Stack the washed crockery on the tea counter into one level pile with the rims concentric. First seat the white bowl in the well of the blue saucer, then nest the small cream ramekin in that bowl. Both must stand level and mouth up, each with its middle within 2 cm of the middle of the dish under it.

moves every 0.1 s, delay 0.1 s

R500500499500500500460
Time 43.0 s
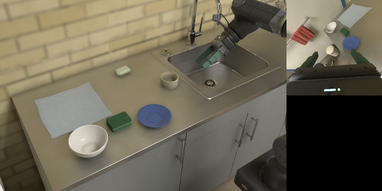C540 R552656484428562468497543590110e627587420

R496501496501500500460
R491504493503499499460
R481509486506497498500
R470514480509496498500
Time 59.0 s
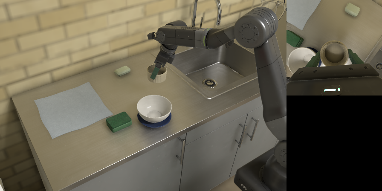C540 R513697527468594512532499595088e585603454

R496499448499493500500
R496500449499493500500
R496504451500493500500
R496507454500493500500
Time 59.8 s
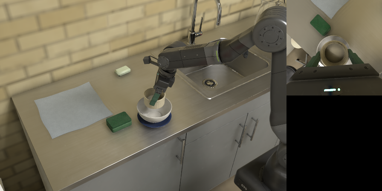C540 R510702490466594505514500599088e590596437

hold
hold
hold
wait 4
R501506499
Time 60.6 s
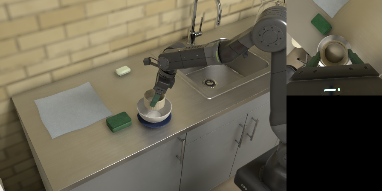C540 R510702490466594505514500599088e590596437

R501513499
R501520499
R501524499
R501525499500500501500
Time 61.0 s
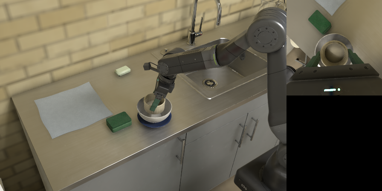C540 R510709490466594505514500599088e587598438

R501522499
R501514499
R501507499
R501502499
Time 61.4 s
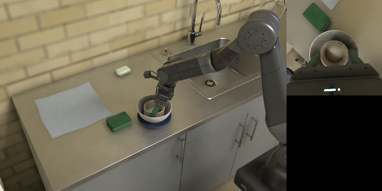C540 R510718490466594504514500599088e582600441

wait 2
R501501500500501500510
hold
R501501499500500500500
hold
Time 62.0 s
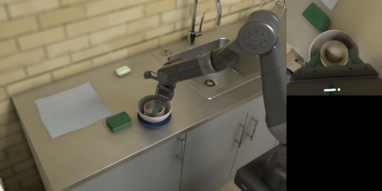C540 R510718490466594505514500599093e582601441

hold
hold
R504490499
R508479499
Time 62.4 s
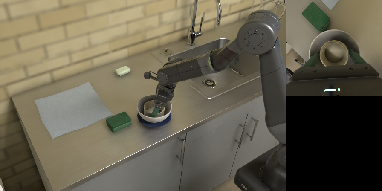C540 R510718490466594505514500599098e582601441

R514465498
R518455497500500500512
R519449496
R518451496
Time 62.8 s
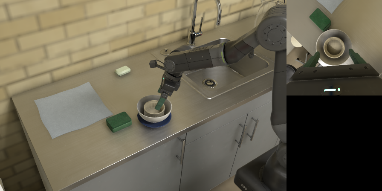C540 R516702489465594505514500599098e593595436

R514462497
R510475498
R505487499
hold
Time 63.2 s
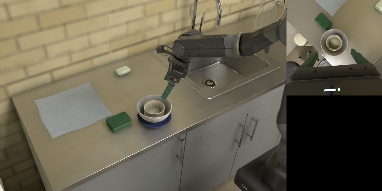C540 R522687488465594505514500599110e604590430

hold
hold
hold
hold
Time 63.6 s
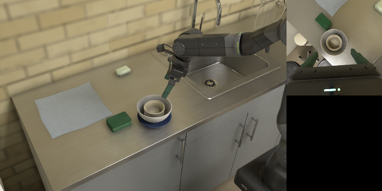C540 R522687488466594505514500599110e605590430

hold
hold
hold
hold
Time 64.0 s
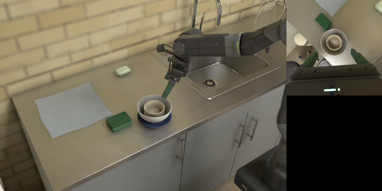C540 R522687488465594505514500599110e605590430

done
